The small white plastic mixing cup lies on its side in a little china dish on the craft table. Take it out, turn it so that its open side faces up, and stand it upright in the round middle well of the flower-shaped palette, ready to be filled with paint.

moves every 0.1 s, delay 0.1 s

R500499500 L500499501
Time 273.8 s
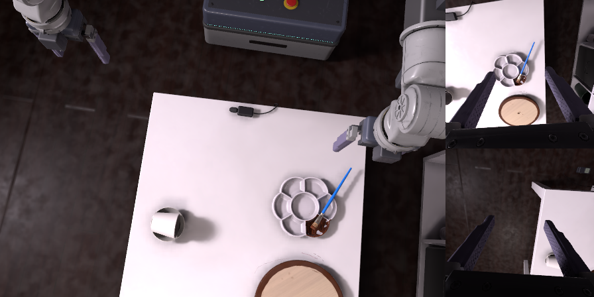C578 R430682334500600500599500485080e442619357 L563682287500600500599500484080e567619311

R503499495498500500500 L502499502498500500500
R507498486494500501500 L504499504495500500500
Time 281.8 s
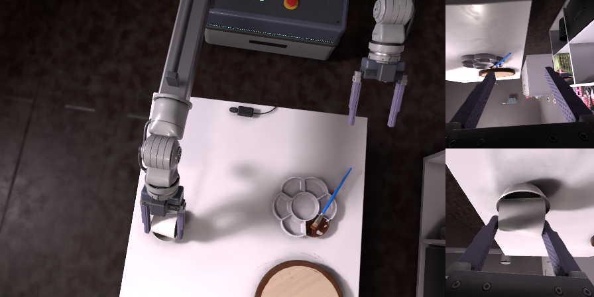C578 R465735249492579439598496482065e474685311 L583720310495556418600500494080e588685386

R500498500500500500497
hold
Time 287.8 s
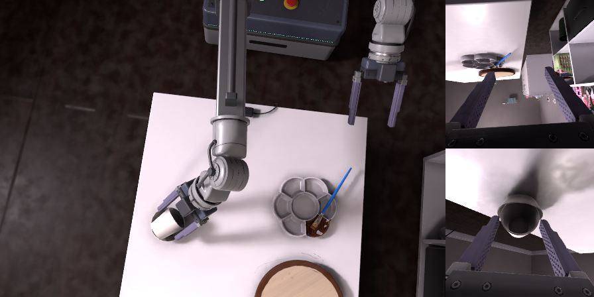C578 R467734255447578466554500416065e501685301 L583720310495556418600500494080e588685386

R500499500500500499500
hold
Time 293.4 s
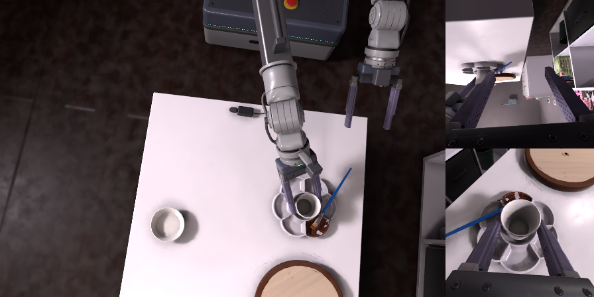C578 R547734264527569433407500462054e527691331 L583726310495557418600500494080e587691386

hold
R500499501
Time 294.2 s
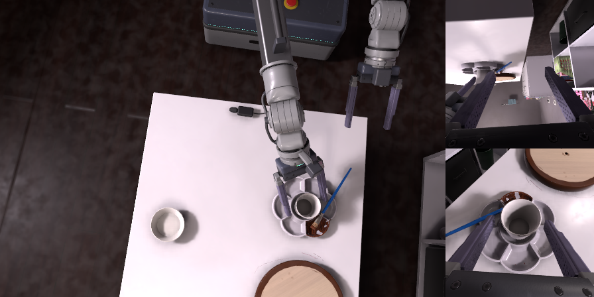C578 R547734264527569433407500462080e527691331 L583726310495557418600500494080e587691386

R493485516492500497500
R490479524489500495500
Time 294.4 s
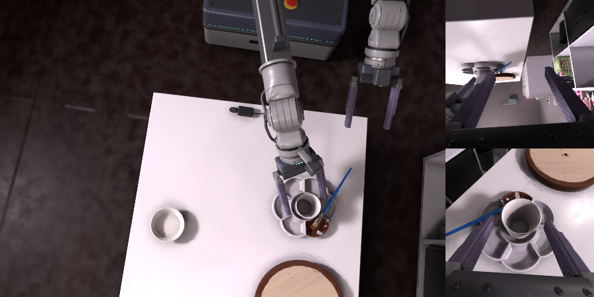C578 R547733265528567432407500462080e526691333 L583726310495557418600500494080e587691386

R489475529487500495500
R487475530487500495500
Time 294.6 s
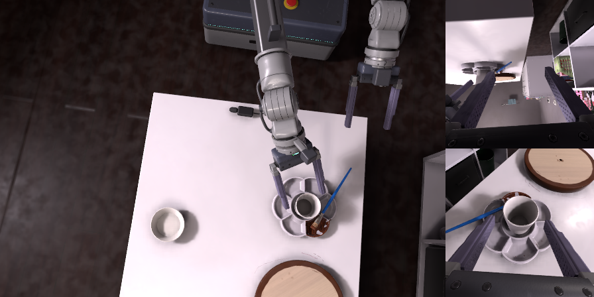C578 R545730269530562428407500462080e524691340 L583726310495556418600500494080e587691386

R488478527489500496500
R490483522492500496500
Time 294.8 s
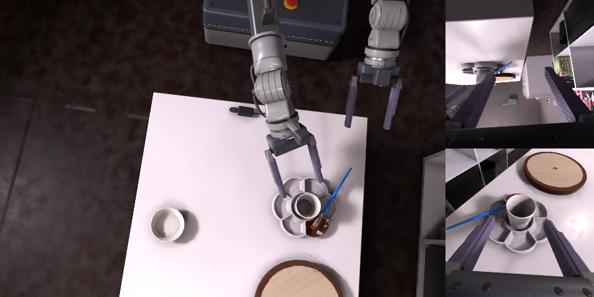C578 R543725275532555423407500462080e521691349 L583726310495556418600500494080e587691386

R494488515495500497500
R497493507497500499500
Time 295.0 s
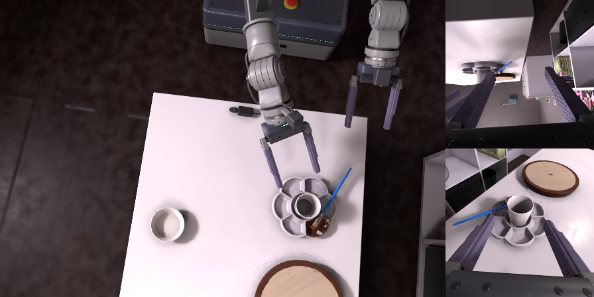C578 R541722280533549420407500462080e518691355 L583726310495556418600500494080e587691386

R499497502
R500499500
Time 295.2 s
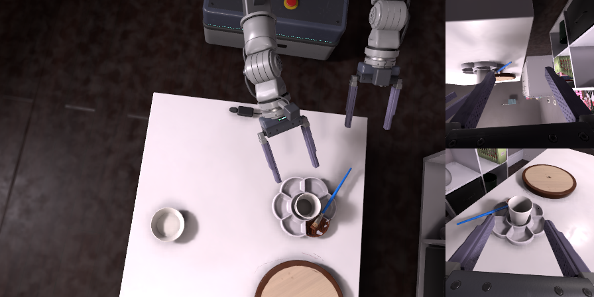C578 R540721282533547418407501462080e517691358 L583726310495556418600500494080e587691386

hold
hold
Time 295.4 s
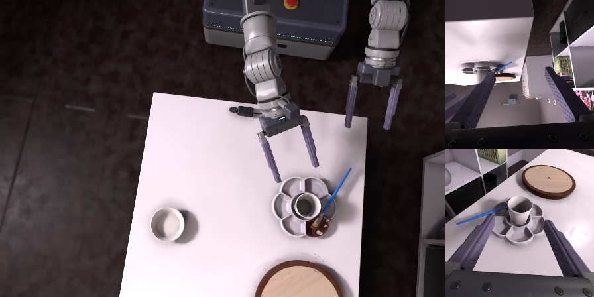C578 R540720282533547418407500462080e517691358 L583726310495556418600500494080e587691386

hold
hold
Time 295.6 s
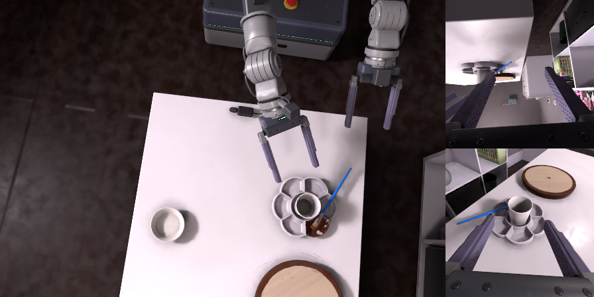C578 R540720282533547418407500462080e518691358 L583726310495556418600500494080e587691386

hold
hold
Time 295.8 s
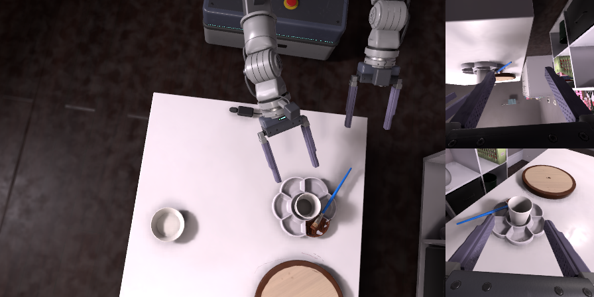C578 R540720282533547418407500462080e518691358 L583726310495556418600500494080e587691386

hold
hold
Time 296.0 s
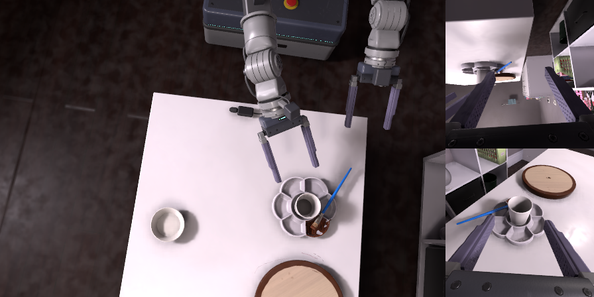C578 R540720282533547418407500462080e518691358 L583726310495556418600500494080e587691386

done
